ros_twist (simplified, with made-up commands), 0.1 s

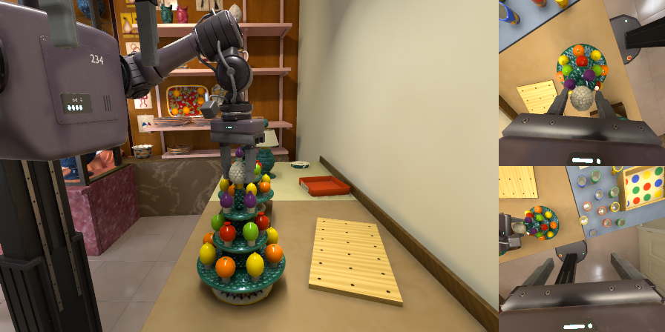R 393 -206 1352, 0 0 -100, 0 -100 0, 110. L 453 43 1136, 0 0 -100, -93 36 0, 51. Base. Camera 603 -459 1290, -23 94 -25, 97 24 -2

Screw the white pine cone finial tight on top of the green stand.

right_twist: {linear: {x: 0.000, y: 0.000, z: 0.000}, angular: {x: 0.00, y: 0.00, z: 0.00}}
right_gripper: {position: 0.110}
left_twist: {linear: {x: -0.001, y: -0.003, z: -0.005}, angular: {x: 0.00, y: 0.00, z: 1.98}}
left_gripper: {position: 0.051}
cmd_vel: {linear: {x: 0.000, y: 0.000}, angular: {z: 0.00}}
